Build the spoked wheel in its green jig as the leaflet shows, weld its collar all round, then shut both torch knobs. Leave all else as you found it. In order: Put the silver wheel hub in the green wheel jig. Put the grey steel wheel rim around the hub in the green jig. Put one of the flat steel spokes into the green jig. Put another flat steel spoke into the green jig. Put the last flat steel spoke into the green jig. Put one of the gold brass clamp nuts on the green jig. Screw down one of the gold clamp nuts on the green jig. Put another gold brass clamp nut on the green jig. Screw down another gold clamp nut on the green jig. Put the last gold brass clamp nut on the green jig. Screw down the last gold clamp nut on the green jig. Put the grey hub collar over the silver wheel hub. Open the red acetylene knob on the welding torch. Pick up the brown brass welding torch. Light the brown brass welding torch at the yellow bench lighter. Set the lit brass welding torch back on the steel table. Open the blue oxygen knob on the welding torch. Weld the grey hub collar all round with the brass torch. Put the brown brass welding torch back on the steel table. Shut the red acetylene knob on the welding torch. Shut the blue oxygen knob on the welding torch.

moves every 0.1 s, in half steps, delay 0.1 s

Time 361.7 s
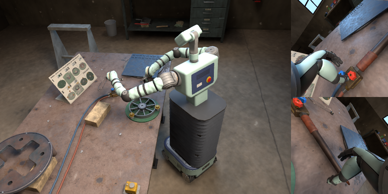C543 R482820647506600495464507593062t513502605i520577605m505577605e552752661 L414815635500600500519500402037t513485605i520436605m506435606e452771547

R484470559510524510500e487452484
R490476537507514507500e493474488
R497488515e495492494
hold
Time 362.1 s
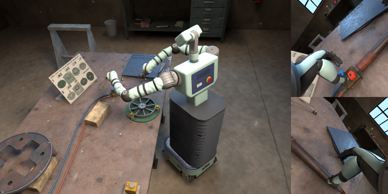C543 R479816656500600500475500597062t513502605i520577605m505577605e550744659 L415815635500600500519500402037t513485605i520436605m506435606e452771547

hold
hold
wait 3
R506498499
hold
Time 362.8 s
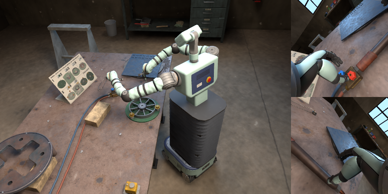C543 R479816656500600500475500597062t513502605i520577605m505577605e550744659 L414815635500600500519500402037t513485605i520436605m506435606e452771547

R504496498
hold
hold
R503504499
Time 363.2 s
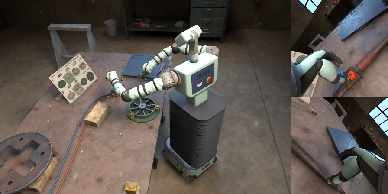C543 R479816655500600500475500597062t513502605i520577605m505577605e550744659 L414815635500600500519500402037t513485605i520436605m506435606e452771547

R503512499e501526498
R503514499e503530499
R503512502e501524498
Re501516498
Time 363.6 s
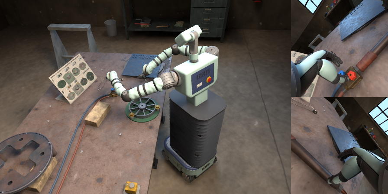C543 R479820656500600500475500597062t513502605i520577605m505577605e550749660 L414815635500600500519500402037t513485605i520436605m506435606e452771547

hold
hold
hold
L498514496
L495532494
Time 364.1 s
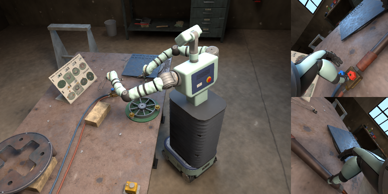C543 R479820656500600500475500597062t513502605i520577605m505577605e551749660 L414815635500600500519500402037t513485605i520436605m506435606e452772547

R503498499 L498538496
L501536498
L503530499
L504526501
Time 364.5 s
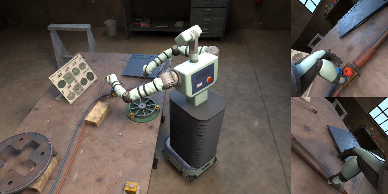C543 R479820656500600500475500597062t513502605i520577605m505577605e551749660 L413825634501600500519500402037t513485605i520436605m506435606e454776549

L503522499
L504518498t500496500i500502500m500503500
L504508498501502503500t500491500i500508500m500509500
L503498499501504503500t500487500i500512500m500513500
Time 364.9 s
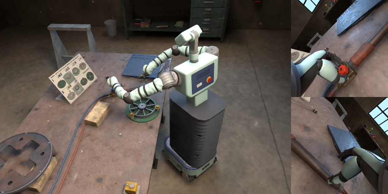C543 R479820656500600500475500597062t513502605i520577605m505577605e551749660 L413830634500600500519500402035t513484605i520437605m506436606e455778549

L503494499500500500500i500511500m500511500
L503494499500496500500t501492498i500503499m499504498
L503496499500494500500t502481492i499506497m499508495
L503496499500488500500t504471487i498511496m499512493
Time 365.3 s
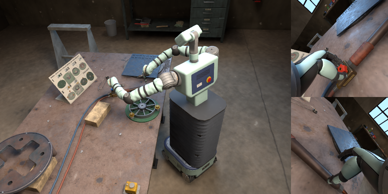C543 R479820656500600500475500597062t513502605i520577605m505577605e551749660 L413830634500600500520500402019t513476605i520445605m505445605e455778549

L503496499500466500500t503471487i498512496m499513494
L503496499500444500500t504472487i498514495
L503496499500432500500m500514494
L502496501500426500500e508520510
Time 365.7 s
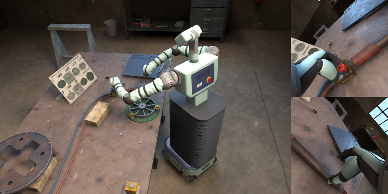C543 R479820656500600500475500597062t513502605i520577605m505577605e551749660 L413830634500600500549500413016t513474604i521444605m504445605e455778547

L500496500500424500500i497515495
L501496498500424500500
L501496498500424500500
L500496500499424502500
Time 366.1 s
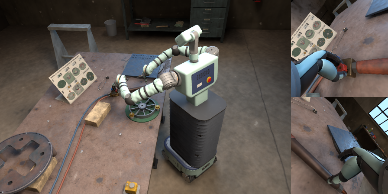C543 R479820656500600500475500597062t513502605i520577605m505577605e550749660 L413830634500600500592500460017t513474604i520445605m506446605e457784552

L500496500499424502500
L503496499500424500500
L503494499498424499500
L504496498498430499500
